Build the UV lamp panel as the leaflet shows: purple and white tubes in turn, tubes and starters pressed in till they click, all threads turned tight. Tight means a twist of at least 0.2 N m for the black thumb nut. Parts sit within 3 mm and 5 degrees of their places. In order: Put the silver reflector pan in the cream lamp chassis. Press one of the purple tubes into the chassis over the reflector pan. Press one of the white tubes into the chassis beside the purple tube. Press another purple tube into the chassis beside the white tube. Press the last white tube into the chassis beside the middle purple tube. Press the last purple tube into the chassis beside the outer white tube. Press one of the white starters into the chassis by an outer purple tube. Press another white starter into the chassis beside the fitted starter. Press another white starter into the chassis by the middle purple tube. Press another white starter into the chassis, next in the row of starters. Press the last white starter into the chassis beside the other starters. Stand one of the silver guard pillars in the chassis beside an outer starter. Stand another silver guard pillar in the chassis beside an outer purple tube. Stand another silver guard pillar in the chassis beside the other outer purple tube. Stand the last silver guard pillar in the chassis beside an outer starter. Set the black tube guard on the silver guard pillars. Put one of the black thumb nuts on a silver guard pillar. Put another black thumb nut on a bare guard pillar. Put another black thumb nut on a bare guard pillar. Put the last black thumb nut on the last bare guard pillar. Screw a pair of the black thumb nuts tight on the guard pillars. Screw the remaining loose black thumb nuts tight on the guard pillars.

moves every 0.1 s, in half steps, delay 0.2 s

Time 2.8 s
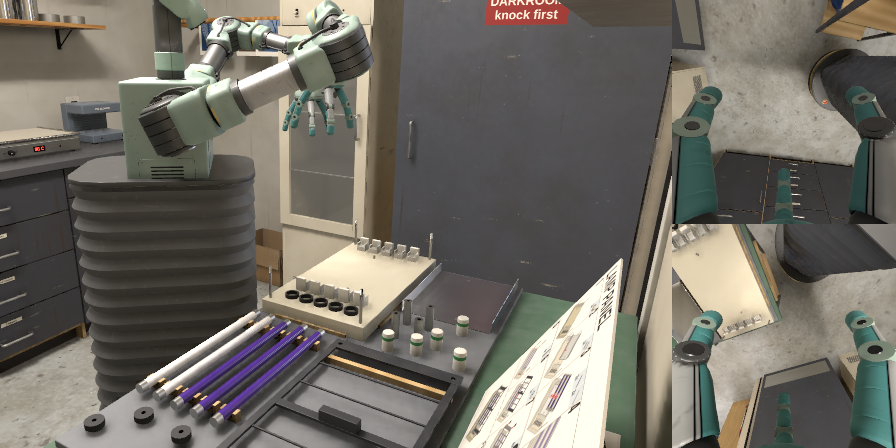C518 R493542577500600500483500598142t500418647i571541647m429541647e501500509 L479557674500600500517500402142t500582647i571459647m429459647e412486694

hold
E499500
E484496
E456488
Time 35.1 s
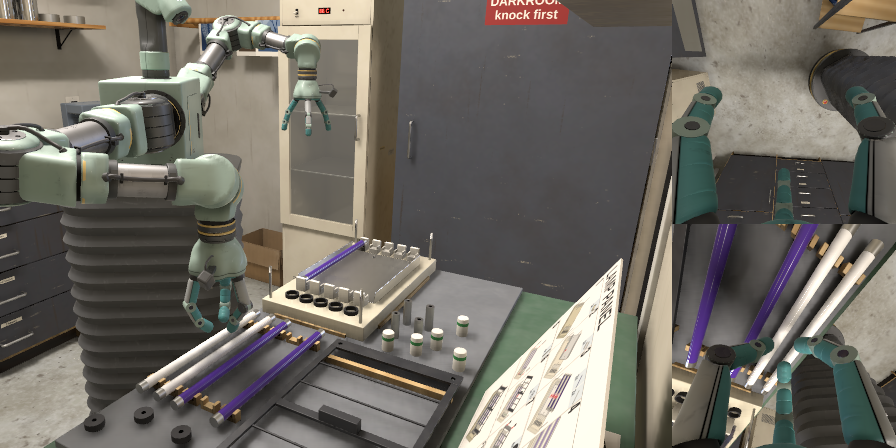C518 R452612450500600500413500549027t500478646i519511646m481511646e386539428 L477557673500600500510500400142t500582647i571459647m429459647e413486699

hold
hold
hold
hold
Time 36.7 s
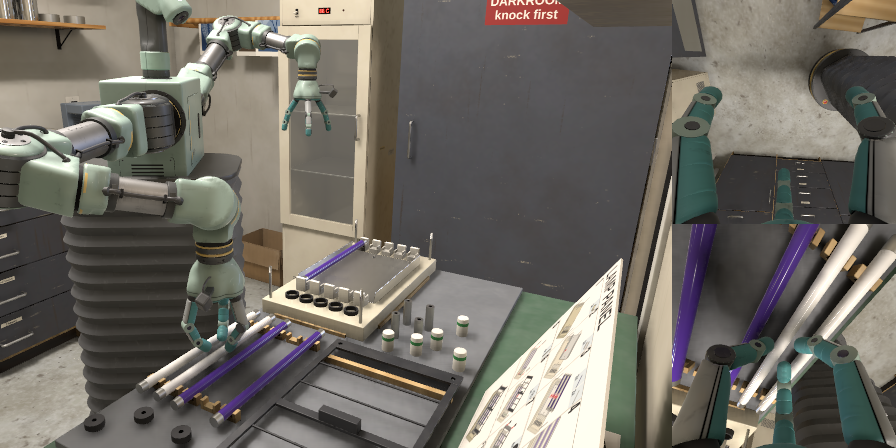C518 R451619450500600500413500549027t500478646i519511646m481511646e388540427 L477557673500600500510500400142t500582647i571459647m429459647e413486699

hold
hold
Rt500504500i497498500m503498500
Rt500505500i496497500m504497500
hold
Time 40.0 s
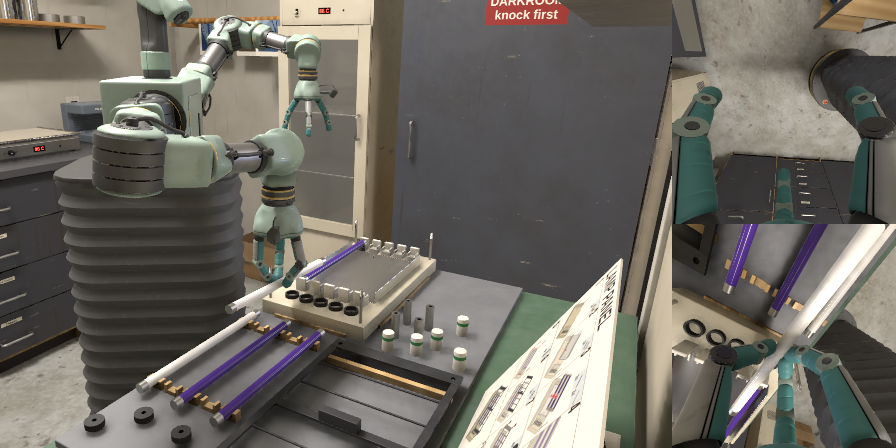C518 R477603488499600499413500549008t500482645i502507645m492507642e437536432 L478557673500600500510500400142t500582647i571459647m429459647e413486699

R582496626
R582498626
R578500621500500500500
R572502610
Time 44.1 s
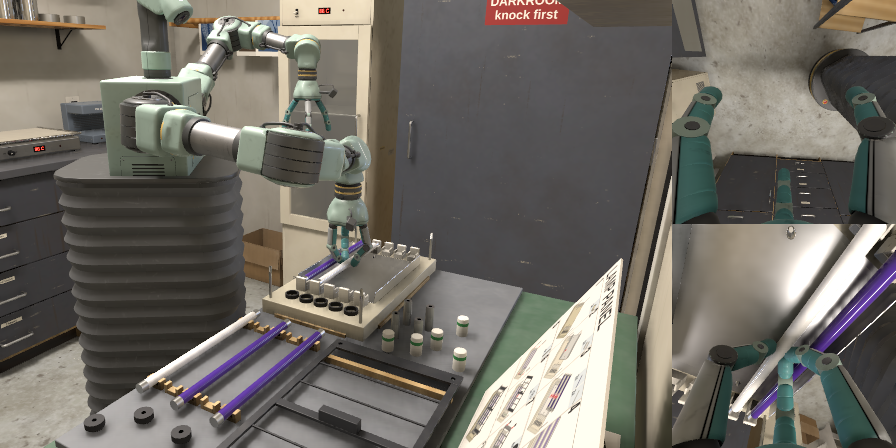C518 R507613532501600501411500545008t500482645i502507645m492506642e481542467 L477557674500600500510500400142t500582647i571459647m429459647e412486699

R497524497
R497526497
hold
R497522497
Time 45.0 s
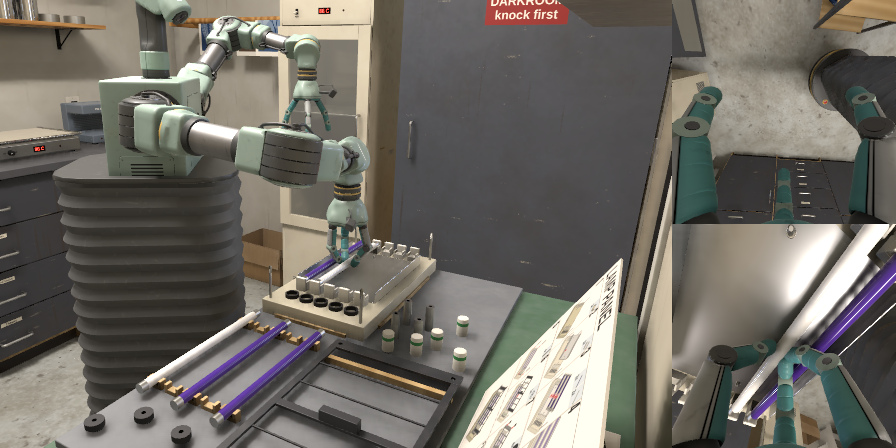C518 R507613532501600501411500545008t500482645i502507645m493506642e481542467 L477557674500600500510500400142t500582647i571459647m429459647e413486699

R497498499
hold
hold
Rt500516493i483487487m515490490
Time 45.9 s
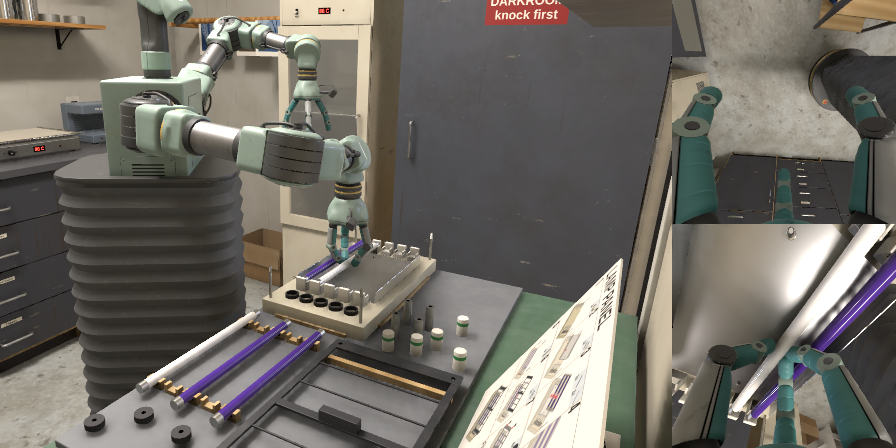C518 R507612532500600501411500545013t500479646i504509646m491508643e481542467 L477557674500600500510500400142t500582647i571459647m429459647e412486699

R481464471m499500500
R470460449t500500501i510503501m496501502
R455464418500502500500t500502501i512502501m494502502
R442472395t500501501i512501501m493502503
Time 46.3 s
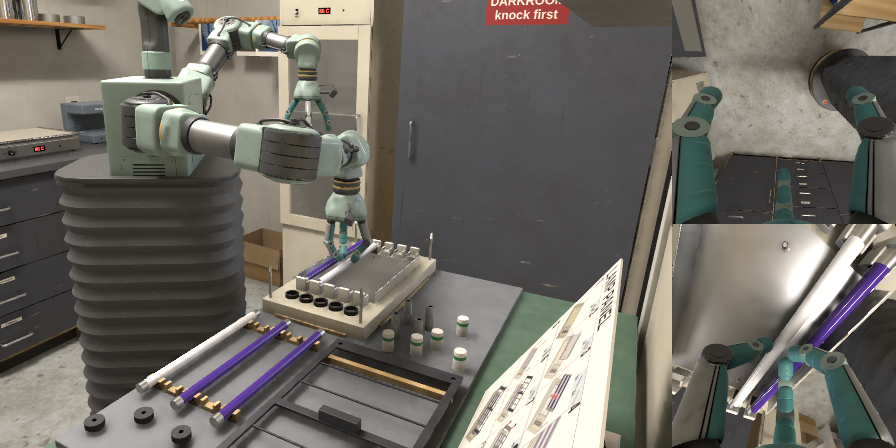C518 R504607527500600501411500545018t500477646i509511645m488509644e478539463 L477557674500600500510500400142t500582647i571459647m429459647e412486699

R435482379
R430490372500502500500
R429496370m498501501
R427496371498502501500
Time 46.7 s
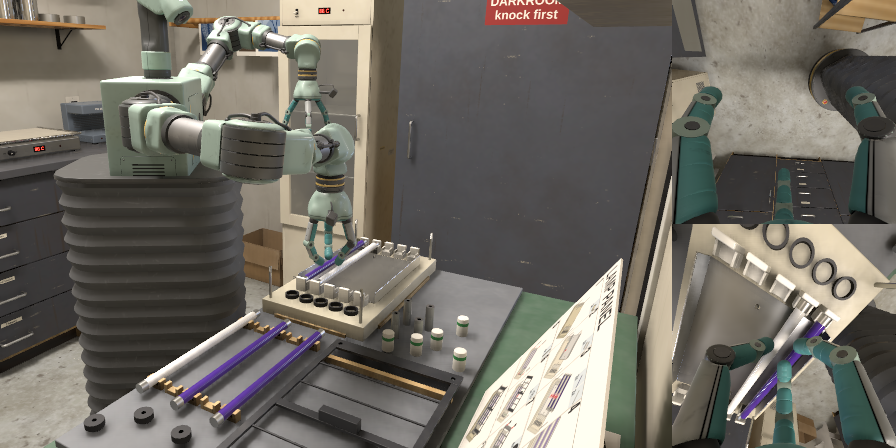C518 R494604508500600501411500546026t500478646i518511646m483510646e461536446 L477557674500600500510500400142t500582647i571459647m429459647e412486699

R428498373498502501500
R428498373i501500500
R428498373498502501500
R428498373
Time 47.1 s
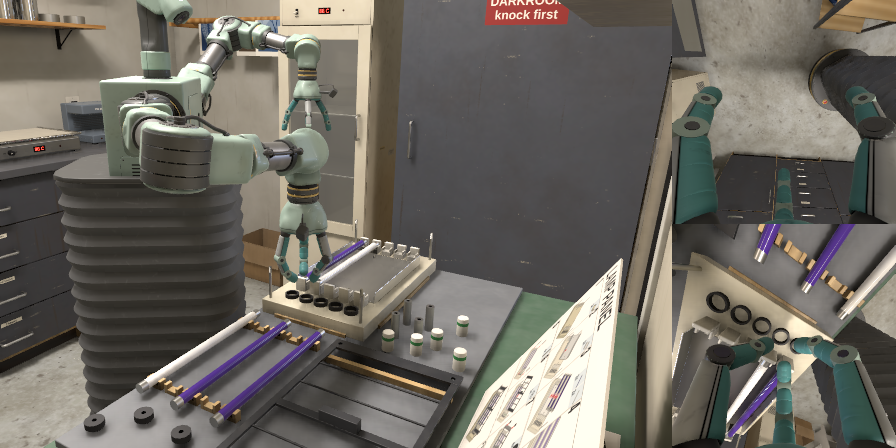C518 R481604485501600501412500547027t500478646i518511646m481511647e436536431 L477557674500600500510500400142t500582647i571459647m429459647e413486699

R428502373498504501500
R431506374e362512487
R436514383e380512497
R443524397e399514501
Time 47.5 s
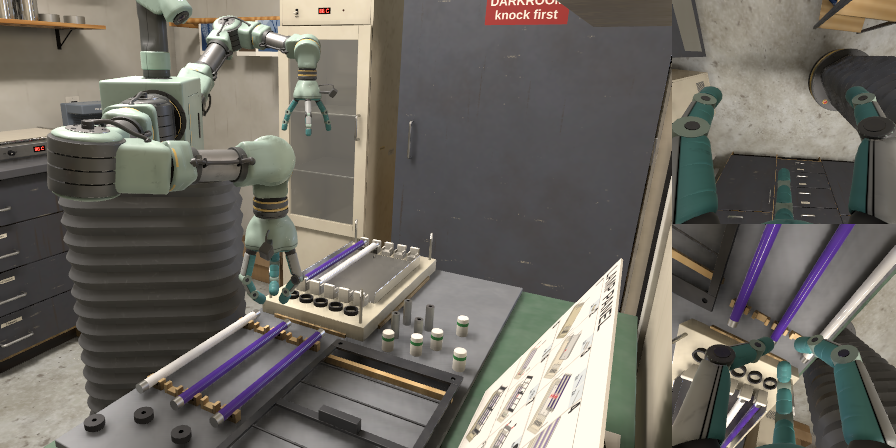C518 R469604462500600500413500549028t500478646i519511646m481511647e409537426 L477557673500600500510500400142t500582647i571459647m429459647e413486699

R453534421
R465542442
R480538467
R490530484
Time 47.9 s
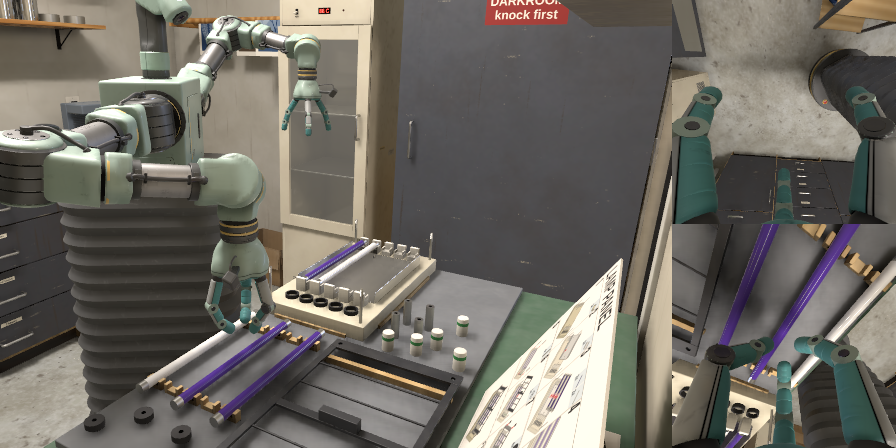C518 R460610447500600501413500549028t500478646i519511646m481511647e394539426 L477557673500600500510500400142t500582647i571459647m429459647e413486699

R496518495500502500500
hold
hold
hold
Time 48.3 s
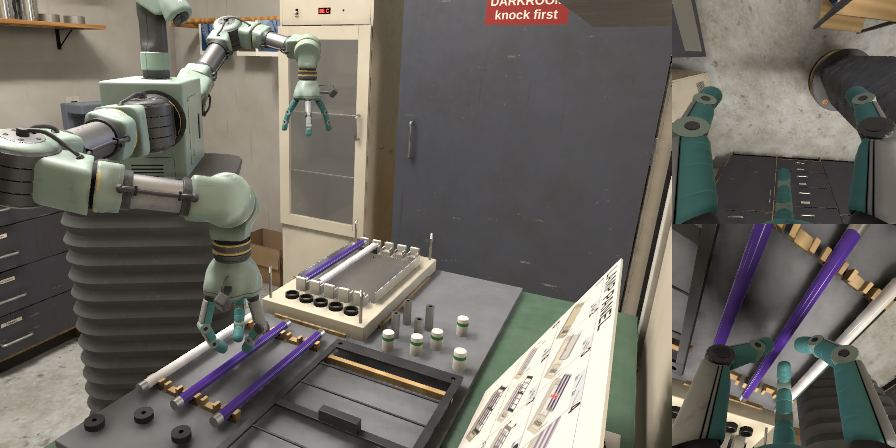C518 R459615444500600500413500549028t500478646i519511646m481511647e393539426 L478557673500600500510500400142t500582647i571459647m429459647e413486699

hold
hold
R499496503
R499496504
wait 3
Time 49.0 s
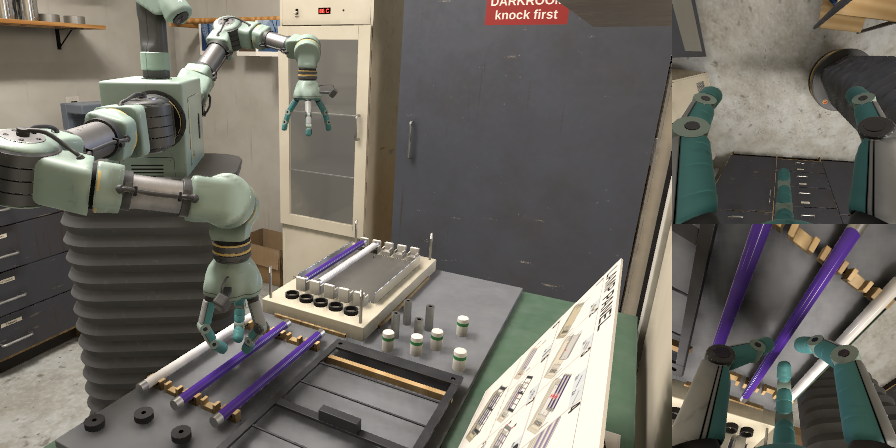C518 R459615445500600500413500549028t500478646i519511646m481511647e393539426 L477557673500600500510500400142t500582647i571459647m429459647e413486699

R496512501
R496524501
R494532502
R496528501
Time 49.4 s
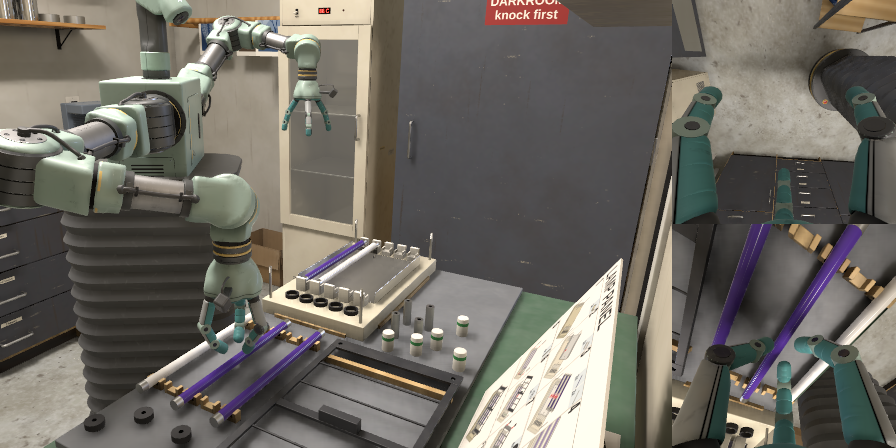C518 R459617445500600500413500549028t500478646i519511646m481511647e394540426 L477557673500600500510500400142t500582647i571459647m429459647e413486699

R496518501
hold
hold
hold
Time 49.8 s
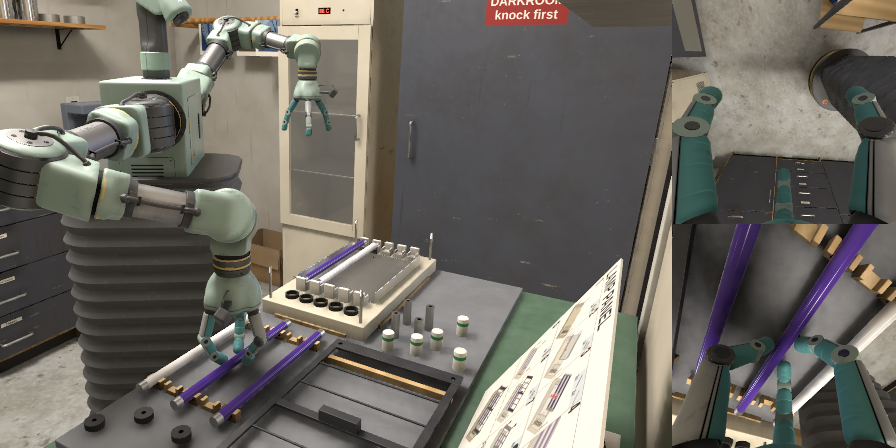C518 R459621445500600500413500549028t500478646i519511646m481511647e395540426 L477557673500600500510500400142t500582647i571459647m429459647e413486699

Rt500504500i497498500m504498500
Rm504497500
Rt500504500i496498500m505497500
Rt500499500i496498500m500499500
Ri496497500
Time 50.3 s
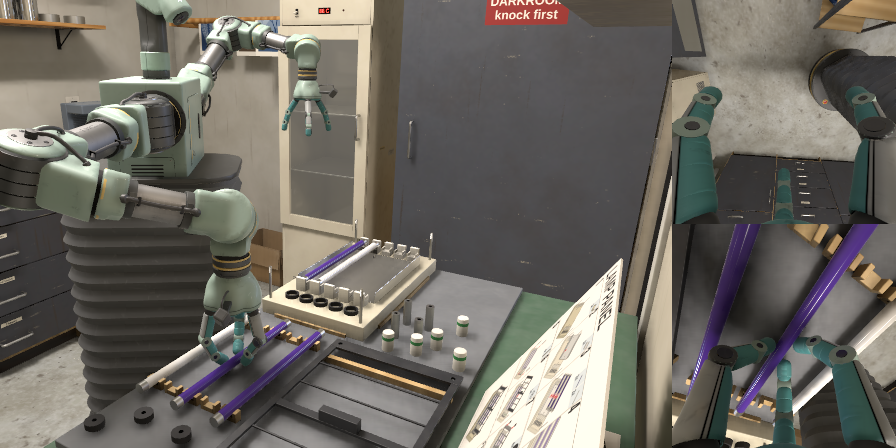C518 R459621445500600500413500549023t500480647i517510647m484510647e395540426 L477557673500600500510500400142t500582647i571459647m429459647e413486699

Ri496497500
Ri496497500
Ri495497500
Ri495496500
Ri494496499
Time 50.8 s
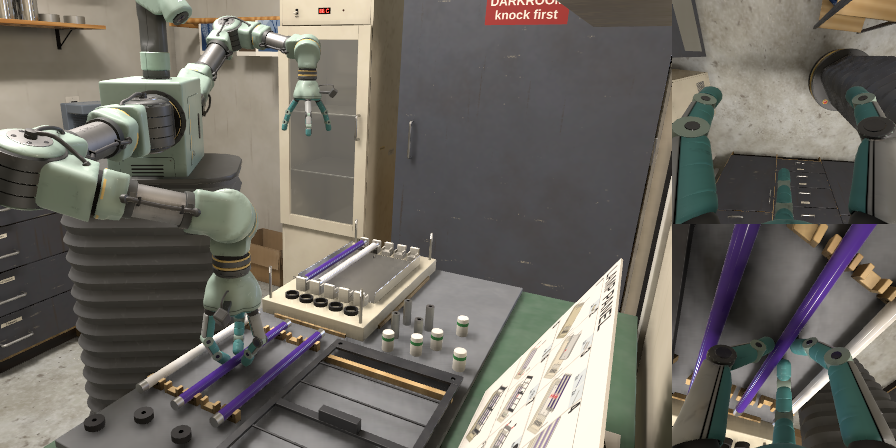C518 R459621445500600500413500549022t500479647i513509648m483509647e394540426 L477557673500600500510500400142t500582647i571459647m429459647e413486699

Ri493495499
Ri493494498
Ri493494498
Rt500512495i484488489m516491492
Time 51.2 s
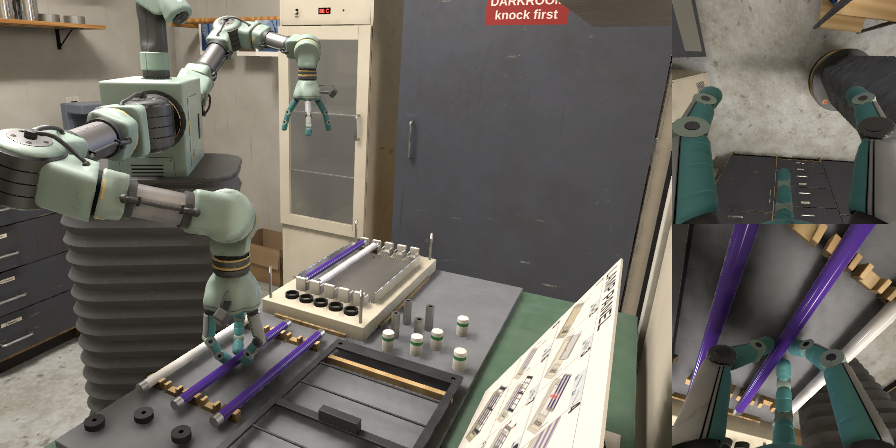C518 R459621445500600500413500549019t500478647i510508649m483509647e394540426 L477557673500600500510500400142t500582647i571459647m429459647e413486699

Rt500524488i471481475m529484480
Rt500531481i464477462m535480469
R501496502i469478466m528482474
R501484502t500530481i469477466
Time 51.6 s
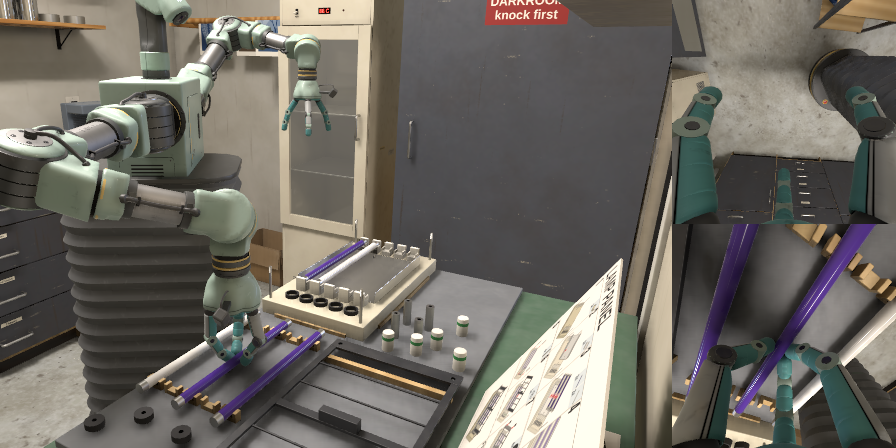C518 R459621445500600500413500549008t500480646i503506646m493506643e395540426 L477557673500600500510500400142t500582647i571459647m429459647e413486699

R501470502
R503448509e498500501
R510432522e508498499
R526426544e535500498
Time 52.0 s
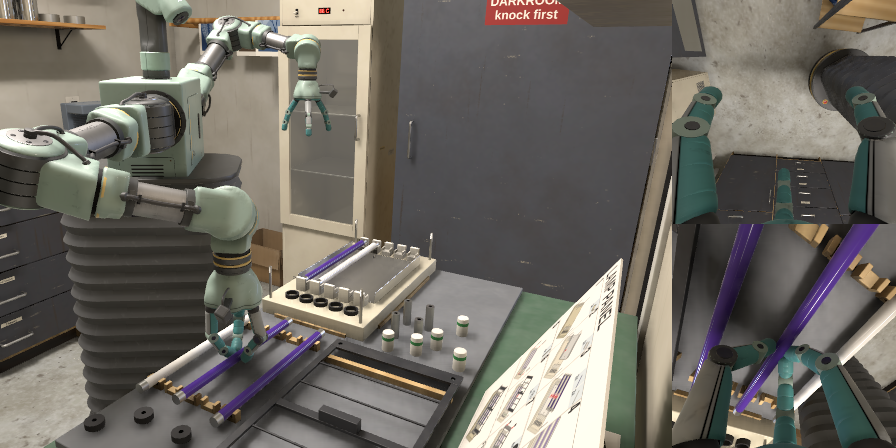C518 R459618445500600500413500549007t500481646i503507645m493506643e394539426 L477557673500600500510500400142t500582647i571459647m429459647e413486699

R542432566
R559450592
R572464610498500501500
R579480623
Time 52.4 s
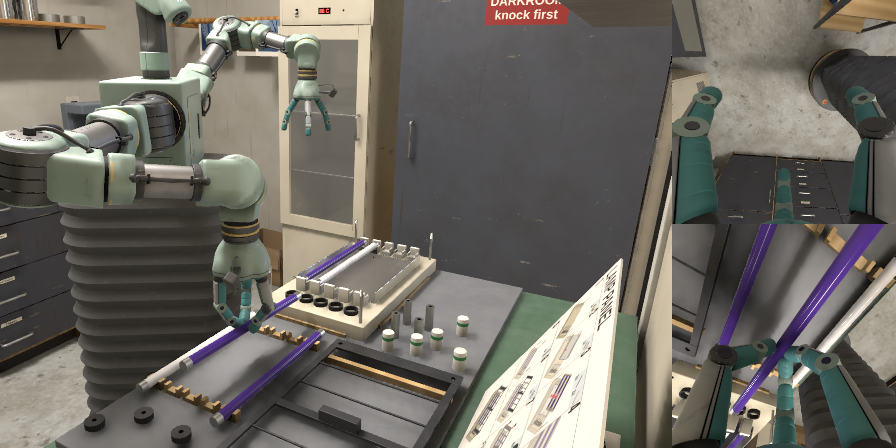C518 R465606453500600500413500549007t500481646i503507645m493506643e403539426 L477557673500600500510500400142t500582647i571459647m429459647e413486699

R583488628
R581494629501500502500
R581496629
R581496629e658488570
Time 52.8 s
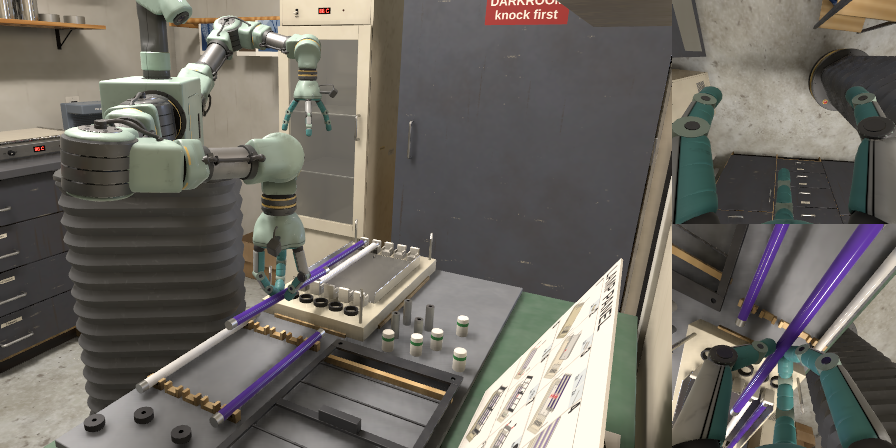C518 R479603475500600499413500549007t500481646i503507645m493506643e430536430 L478557673500600500510500400142t500582647i571459647m429459647e413486699

R583498628500500500500e652486583
R583498628e642492591
R582498626e630500601
R576498620500500500500
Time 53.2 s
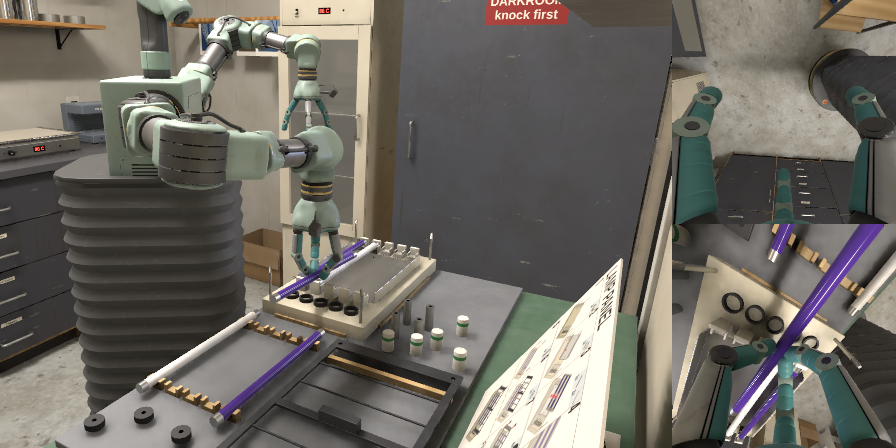C518 R494603497498600499413499549007t500481646i503507645m493506643e458534443 L477557673500600500510500400142t500582647i571459647m429459647e413486699

R570500611
R558504594
R548506577499500498500
R533508552
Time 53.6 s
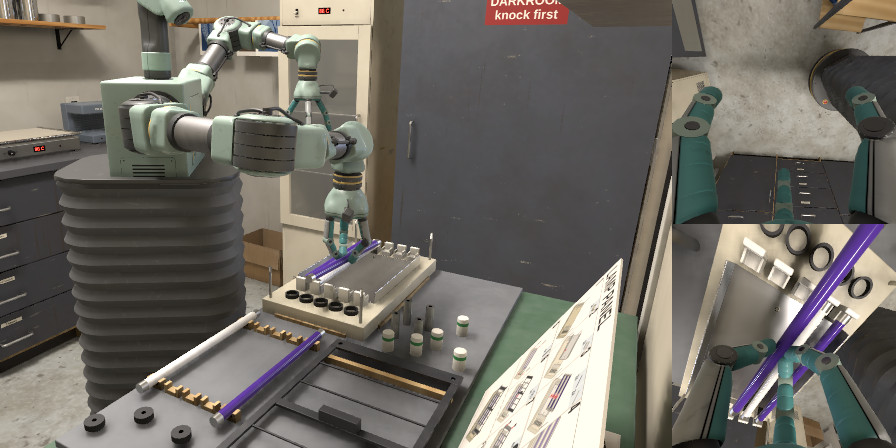C518 R508603519498600498413499549007t500481646i503507645m493506643e476535461 L478557674500600500510500400142t500582647i571459647m429459647e412486699

R523510534
R510508516
hold
hold
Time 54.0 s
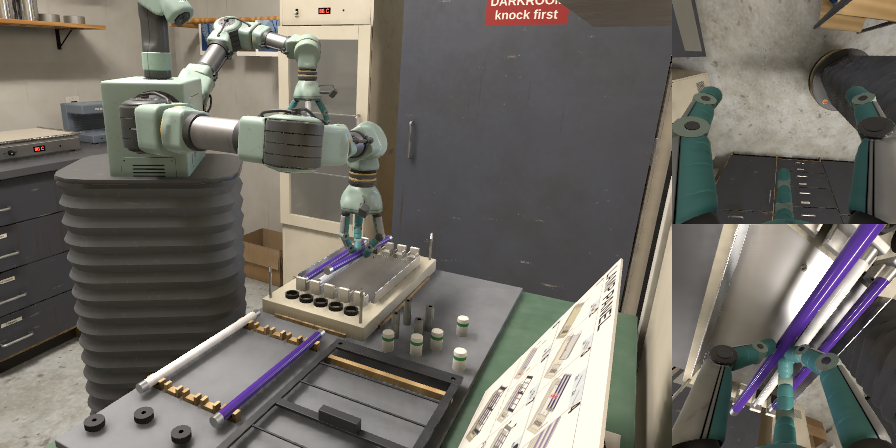C518 R514605528498600498413499549007t500481646i503507645m493506643e482536468 L477557674500600500510500400142t500582647i571459647m429459647e412486699

R497496499
hold
hold
hold
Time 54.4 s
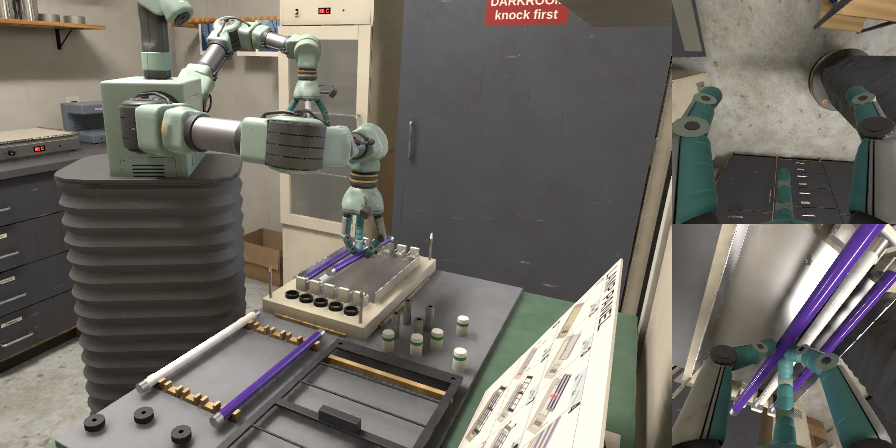C518 R514605529498600498413500549007t500481646i503507645m493506643e482537468 L477557674500600500510500400142t500582647i571459647m429459647e412486699

R499498496
hold
hold
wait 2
R495502498500498500500
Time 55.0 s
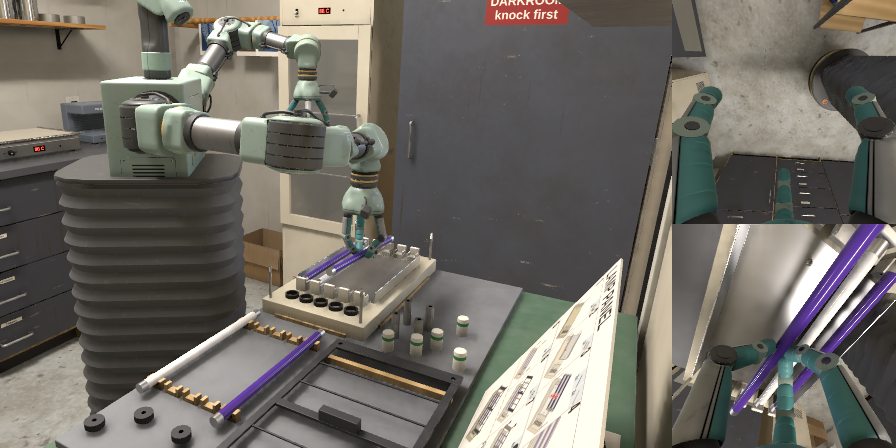C518 R515605528498600498413500549007t500481646i503507645m493506643e482536468 L477557674500600500510500400142t500582647i571459647m429459647e412486699

R494506494498494501500
R494508494
R494510496498496501500
R497508499
R499508503
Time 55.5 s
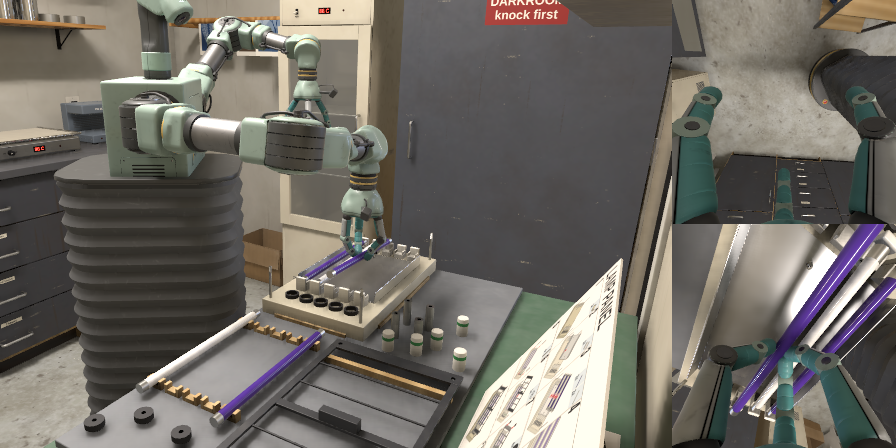C518 R514607528498600497412500547007t500481646i503507645m493506643e481537468 L477557674500600500510500400142t500582647i571459647m429459647e412486699

R501506504
R499508504502500499500
R498508501504500499500
R497510499
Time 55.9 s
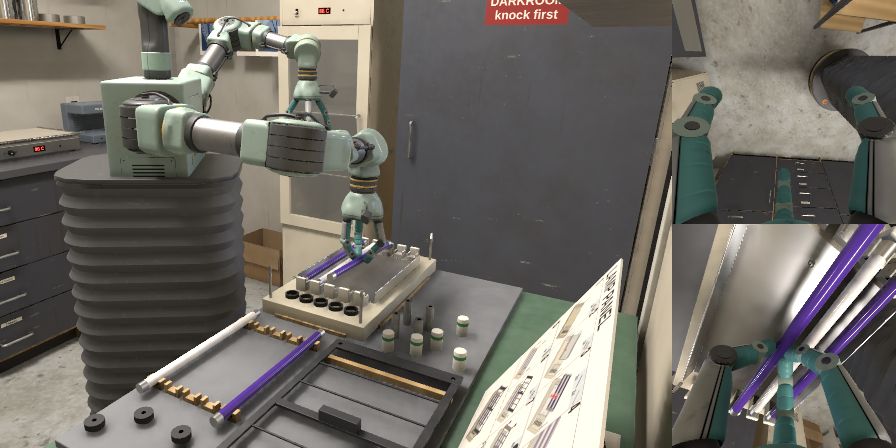C518 R514609528498600497412499547007t500481646i503507645m493506643e482538469 L477557674500600500510500400142t500582647i571459647m429459647e412486699

R499510496505500496500
R497510497505500496500
R497510497505500496500
R497508499
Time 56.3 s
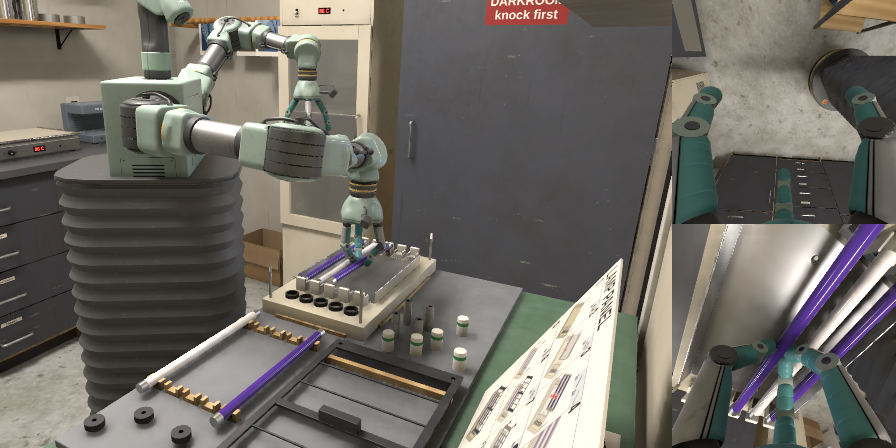C518 R514611528499600500412500547007t500481646i503507645m493506643e481540467 L477557674500600500510500400142t500582647i571459647m429459647e412486699

R497508497502500499500
R497508499
R497510499
R497514499
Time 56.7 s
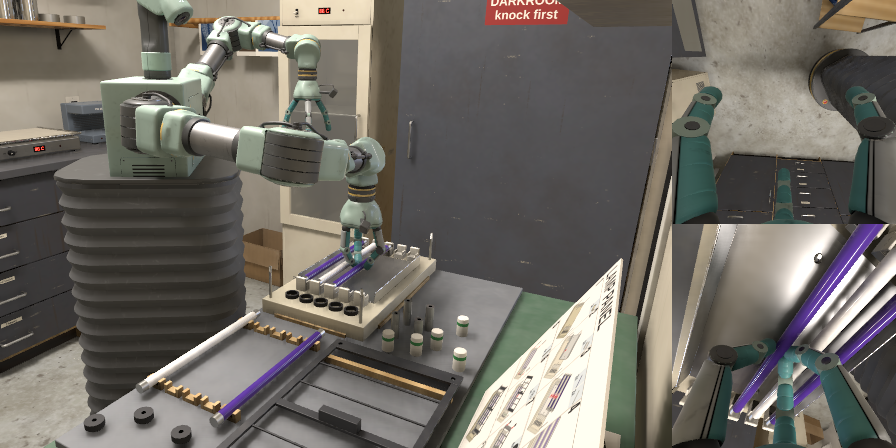C518 R514613528500600501412500547007t500481646i503507645m493506642e480541466 L477557674500600500510500400142t500582647i571459647m429459647e412486699

R497518497
R497522497
R497526497
hold
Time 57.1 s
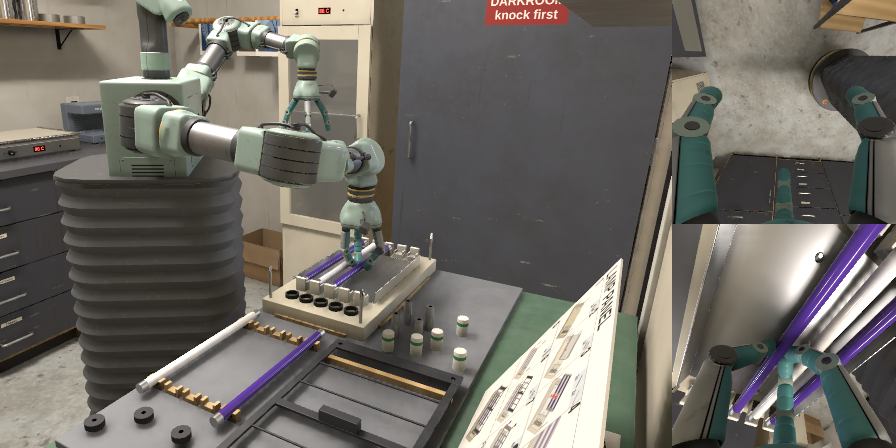C518 R514613528501600502412500547007t500482645i503507645m493506642e480542466 L477557674500600500510500400142t500582647i571459647m429459647e413486699

R497524497
R497520497
R497514497
R497510497
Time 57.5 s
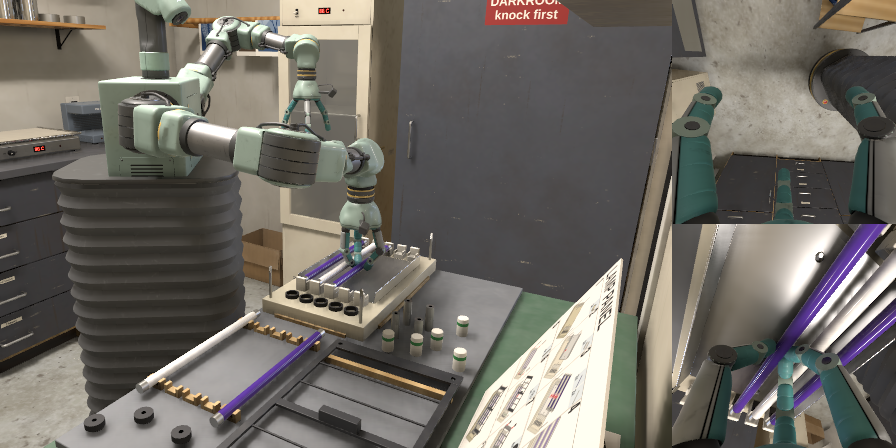C518 R514613528501600502412501547007t500481645i503507645m493506642e480542467 L477557674500600500510500400142t500582647i571459647m429459647e413486699

R497506497
R497500497
R497498497
hold
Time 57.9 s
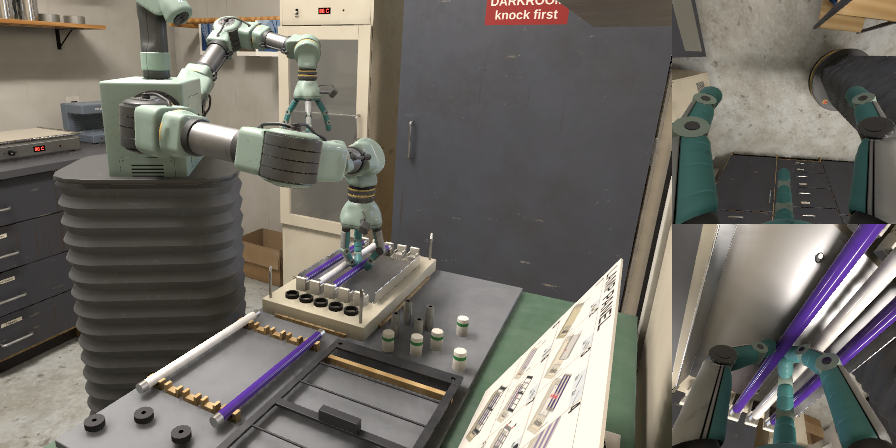C518 R514613528501600501412500547007t500481645i503507645m493506642e480542466 L477557674500600500510500400142t500582647i571459647m429459647e413486699

hold
Rt500529483i470478468m527482477
R497498499t500522488i478483479m519487485
R497496499t500508497i498495495m503496498
R497494499t500498501i514504501m490504504
R495484498t500497501i516505501m488505504
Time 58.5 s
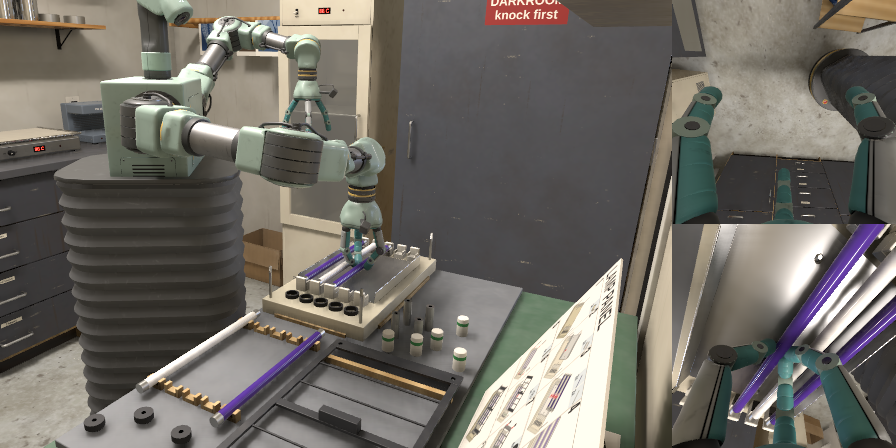C518 R514613528500600501411500547008t500481646i503507645m493506643e480541466 L477557674500600500510500400142t500582647i571459647m429459647e412486699

R492470494t500497501i517505502m487505504
R481452481i513503501
R467438465i504500501m497501501
R441438440t500501500i499499500
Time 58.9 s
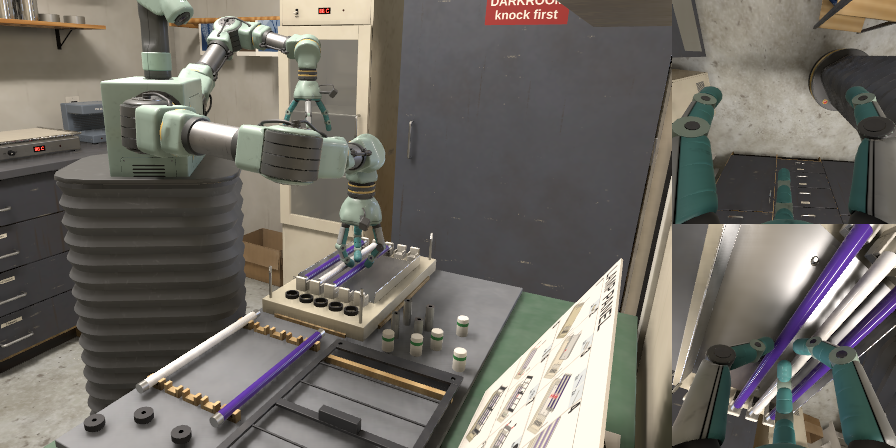C518 R513608527500600501412499547029t500478647i520512646m481511647e479539465 L477557674500600500510500400142t500582647i571459647m429459647e412486699

R420448416t500501500m501499500
R401466397
R394480389500502500500
R390490386
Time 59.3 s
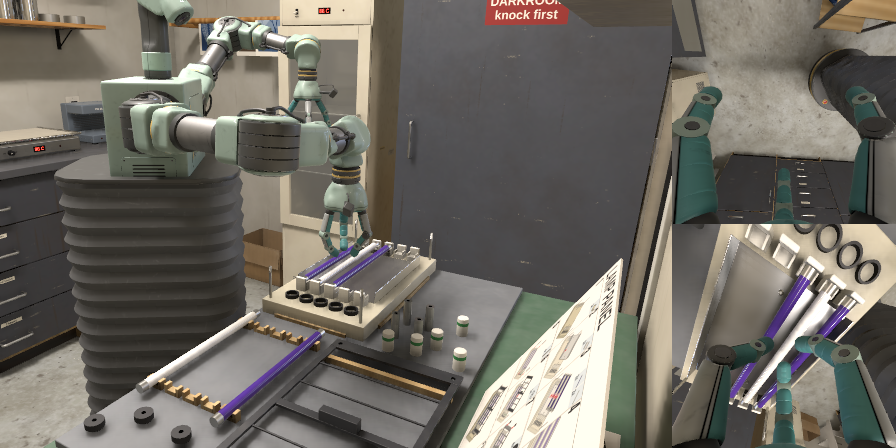C518 R501599514501600501412500547028t500478647i520511646m481511647e467534451 L477557674500600500510500400142t500582647i571459647m429459647e412486699

R390496386499502503500
R390498386
R388498386
R388498386498502501500
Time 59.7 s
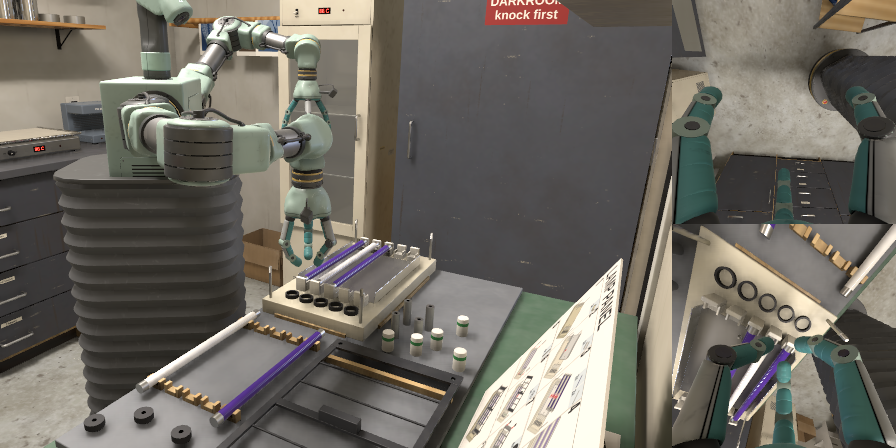C518 R479598491500600501412500548028t500478647i519511646m481511647e443535434 L477557673500600500510500400142t500582647i571459647m429459647e412486699

R388500386
R390506386
R392514389e315520497
R401528399498502501500e337518512
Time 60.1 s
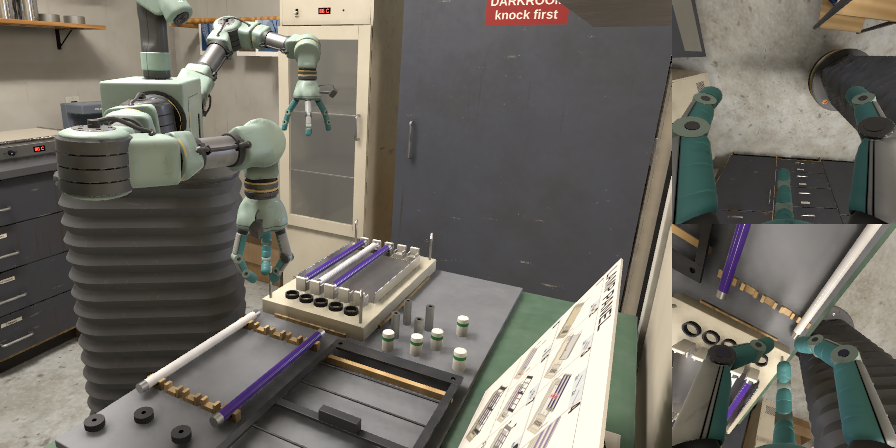C518 R462599473501600501412500548028t500478647i519511646m481511647e409538426 L477557673500600500510500400142t500582647i571459647m429459647e413486699

R415542415e367516521
R438556437e405508518
R457562456e441506514
R475556477e477506508
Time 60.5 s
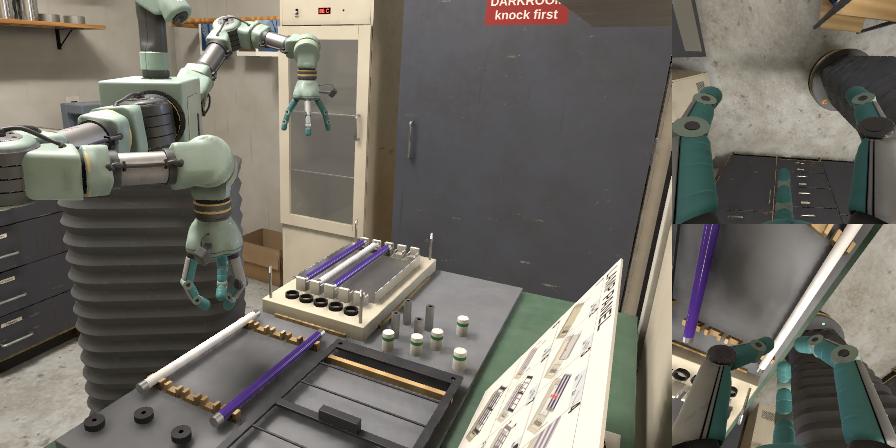C518 R447606457500600501413500549028t500478647i519511646m481511647e382540428 L477557673500600500510500400142t500582647i571459647m429459647e413486699

R488542489e492506503
R495522498
hold
hold
